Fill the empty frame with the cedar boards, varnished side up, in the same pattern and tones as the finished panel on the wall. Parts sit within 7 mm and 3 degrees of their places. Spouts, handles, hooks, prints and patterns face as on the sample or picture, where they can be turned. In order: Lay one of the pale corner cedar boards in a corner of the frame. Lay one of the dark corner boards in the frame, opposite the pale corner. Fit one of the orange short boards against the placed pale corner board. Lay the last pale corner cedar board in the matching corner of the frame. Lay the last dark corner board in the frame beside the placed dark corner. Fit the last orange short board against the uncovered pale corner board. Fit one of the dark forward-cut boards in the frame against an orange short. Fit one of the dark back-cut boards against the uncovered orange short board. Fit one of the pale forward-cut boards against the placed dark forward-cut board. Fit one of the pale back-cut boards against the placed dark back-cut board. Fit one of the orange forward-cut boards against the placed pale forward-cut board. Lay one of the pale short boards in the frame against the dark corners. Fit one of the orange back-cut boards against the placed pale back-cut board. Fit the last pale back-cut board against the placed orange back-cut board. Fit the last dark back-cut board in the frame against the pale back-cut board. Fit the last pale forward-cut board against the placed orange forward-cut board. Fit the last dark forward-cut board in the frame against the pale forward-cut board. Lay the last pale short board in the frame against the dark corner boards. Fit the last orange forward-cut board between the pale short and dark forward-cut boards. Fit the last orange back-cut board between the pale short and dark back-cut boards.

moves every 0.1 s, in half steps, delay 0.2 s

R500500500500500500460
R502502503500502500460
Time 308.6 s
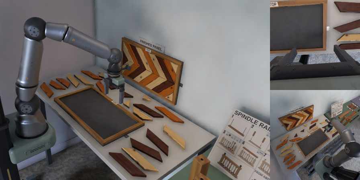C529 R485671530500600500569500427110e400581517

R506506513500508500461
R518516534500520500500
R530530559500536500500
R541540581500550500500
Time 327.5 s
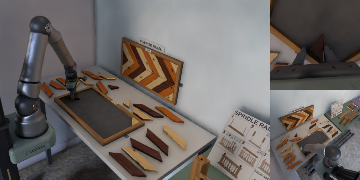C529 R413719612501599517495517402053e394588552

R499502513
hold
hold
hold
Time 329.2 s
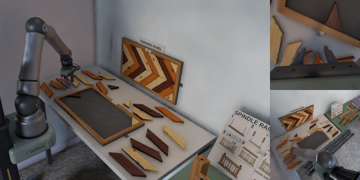C529 R398711640503600507456508411053e380597569

R447518587494540506500
R465520559496526505500
R482518531499514503500
R493508512
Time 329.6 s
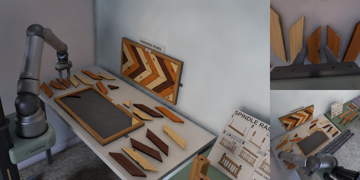C529 R385714660501600500430501429053e375610583

hold
R502500499500500500500
hold
R500502500
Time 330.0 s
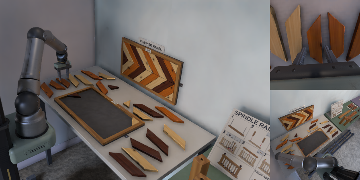C529 R384716663500600500427500432053e374612585

R500512500
R500524500
R499530498
R500530500
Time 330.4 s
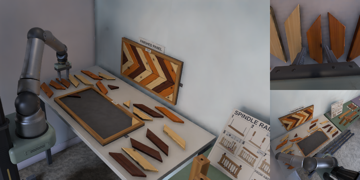C529 R384718663500600500427500432053e374613586

R500522500
R500512500
R500504500
hold
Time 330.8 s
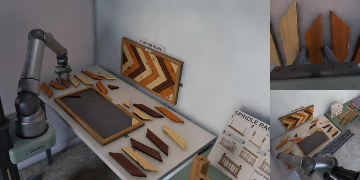C529 R384723662500600500427500432053e374615587

hold
R500500500500500500460
R500500500500500500460
R500500500500500500460
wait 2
R500500500500500500490
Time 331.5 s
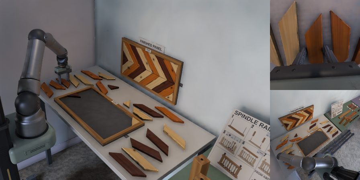C529 R384723663500600500427500432043e374615587

R500498500500500500490
R500488500500500500490
R502474499
R507462493500502500500
R518458483500504500500
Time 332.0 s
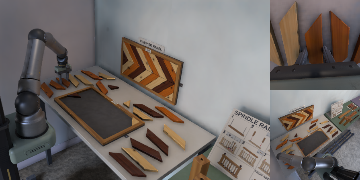C529 R384721662500600500427500432043e374614586

R540462462500508500500
R562472438500512500500
R576482423500516500500
R585490418497518499500
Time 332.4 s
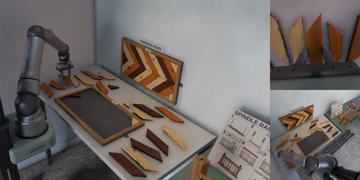C529 R392713654500600501423500436043e377606579

R587496414497516499500
R587498414500516500500
R587500414500518500500
R587500414500518500500
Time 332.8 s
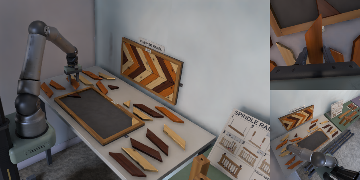C529 R412711636500600501415500447043e384598569

R587500414499518498500
R587500414499516498500
R588500415500516500500
R587500414498518501500
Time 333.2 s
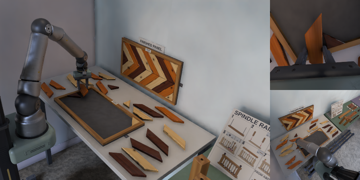C529 R431711617501600500409501459043e391593561

R587500414498518501500
R586500417500516500500
R588498415499518498500
R587500414499518498500
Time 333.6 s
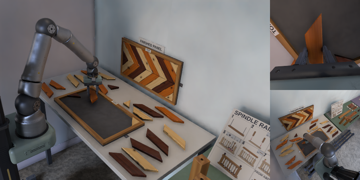C529 R451711598500600500404500471043e400592555

R587500414500516500500
R587500414500516500500
R588500415500518500500
R585500415500518500500
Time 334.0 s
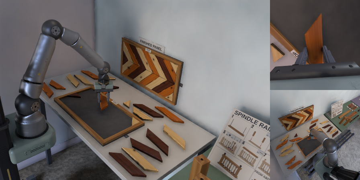C529 R471711579500600500401500484043e409592552

R585502415499518498500
R586504417499516498500
R580510421500516500500
R569514430500514500500
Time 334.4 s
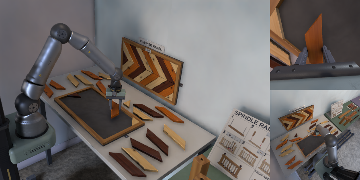C529 R490712561500600500400500498043e421596549

R547516452499510498500
R525514476
R509508492
R502502499500500500500
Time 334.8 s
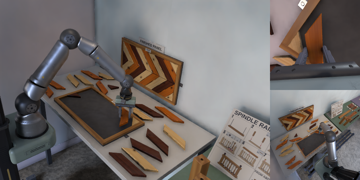C529 R501715550500600500400500506043e429601548

hold
hold
R500510500
R500520500
R500524500
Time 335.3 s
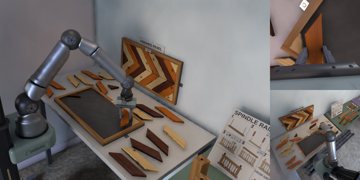C529 R501716550500600500400500506043e430602548

R500520500
R500514500
R500508500
R500504500
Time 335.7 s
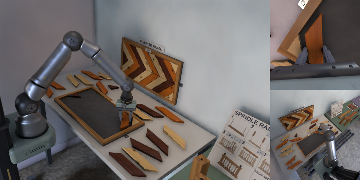C529 R502721550500600500400500506043e432603549

hold
hold
R500500500500500500510
hold
hold
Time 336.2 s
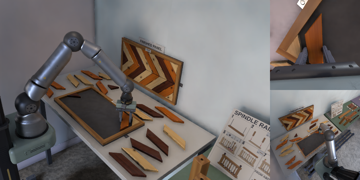C529 R502721550500600500400500506043e433604548

hold
R498496501499500491500
R498488501498500475500
R506486501498500472500
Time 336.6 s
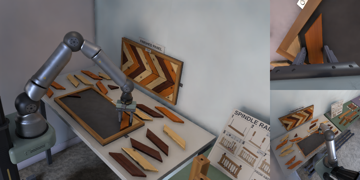C529 R502721550501600500400501506053e431603549

R519492497500500481500
R526498492499500491500
R523498495
R517500496
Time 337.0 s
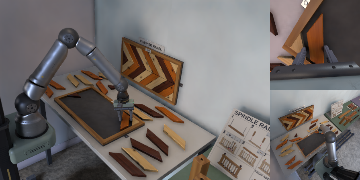C529 R504719549517599499402517506053e428600548

R511500498
hold
R503500501
hold
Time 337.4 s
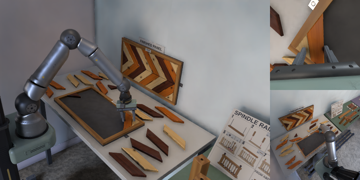C529 R507719549517598499402517505053e429601548

hold
R496494501
R491490501500500500500
R493486500
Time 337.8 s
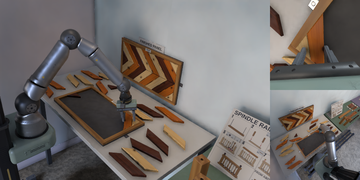C529 R507719549517598499402517505053e428601548

R498484501
R499480510501500502500
R497476524499500503500
R496478553499500506500
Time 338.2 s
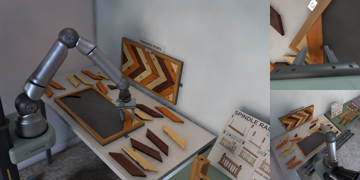C529 R506715549517599499402517506053e426599548

R495484583501500509500
R493492603501500509500
R492496611499502510500
R492502615501502512500
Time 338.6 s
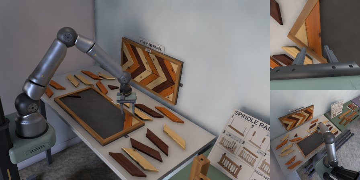C529 R505711563512599499401512506053e424601555

R493508613502500511500
R493514605502500511500
R494522593501500509500
R496524563502500506500
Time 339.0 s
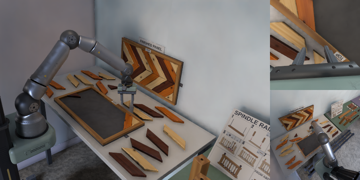C529 R502712588504600499400504506053e426610566

R498522533
R501522512
R499526503
R499524498
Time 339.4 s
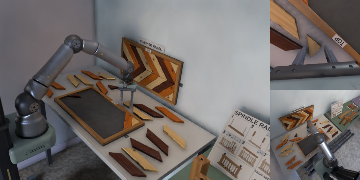C529 R501717600500600500400500506053e428615570

R500522500
R502518499
R502512499
R500506500
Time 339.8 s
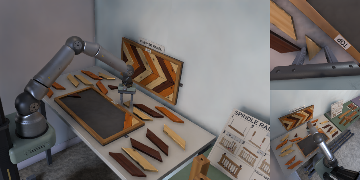C529 R501722600500600500400500506053e429617571

hold
hold
hold
R500500500500500500460
R500500500500500500460
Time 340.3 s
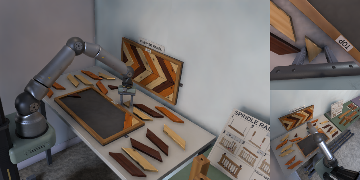C529 R501723600500600500400500506053e429618571

R500500500500500500460
R500500500500500500490
R500492500500500500490
R500480500500500500490
R498468494500498500500
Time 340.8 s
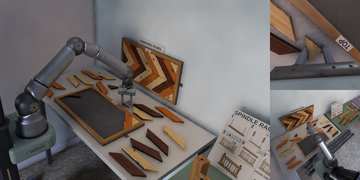C529 R501723600500600500400500506043e429618571

R495460484500492500500
R488460460500478500500
R478466426498460501500
R467476399498446501500e486438428
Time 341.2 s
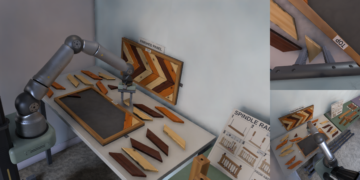C529 R501716597501600500400501501043e426611567

R460486385500436500500
R460494378501432502500
R460498378498432501500
R460500378498432501500
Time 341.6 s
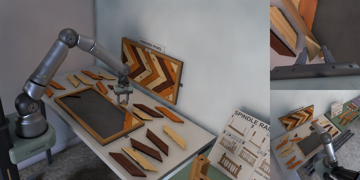C529 R494711574501600501409501459043e423598550

R459500376498432501500
R462500377498432501500
R460502378500432500500
R461508382500434500500
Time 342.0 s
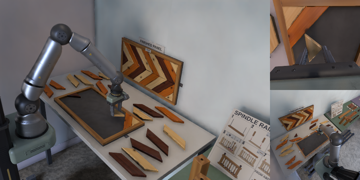C529 R485711547500600500441500419043e419590533

R464514392498438501500
R473516415498452501500
R484514451498472501500
R493510478500486500500
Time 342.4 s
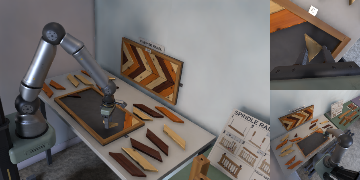C529 R477714522500600500485500401043e417587521

hold
R499502498
hold
hold
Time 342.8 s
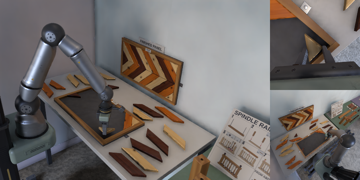C529 R476715517500600500495500400043e417587520

R498500501498502501500
R496504501497502499500
R496510501497502499500
R497516499
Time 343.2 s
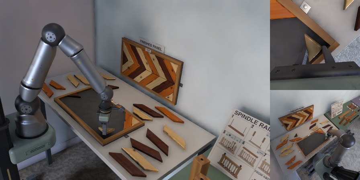C529 R475716517500600499494499400043e418587520

R500520500
R500520500
R500514500
R500510500
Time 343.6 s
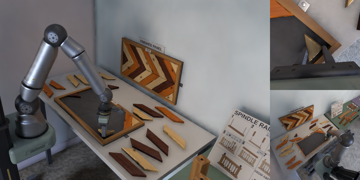C529 R475720517500600499493499400043e420589521

hold
hold
hold
R500502500500500500510
hold
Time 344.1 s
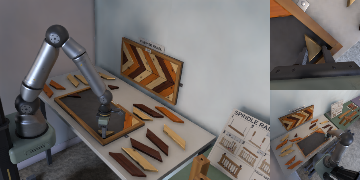C529 R475721517500600499493499400043e421589521

hold
hold
R503496501491500501500
R506488501476498504500
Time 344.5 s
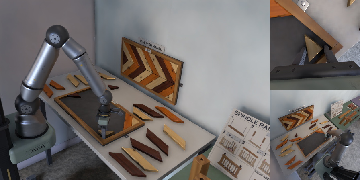C529 R475721517500600499493499400053e421589521

R506484491473498503500
R503490472481500500500
R499498462
R497500466497500499500
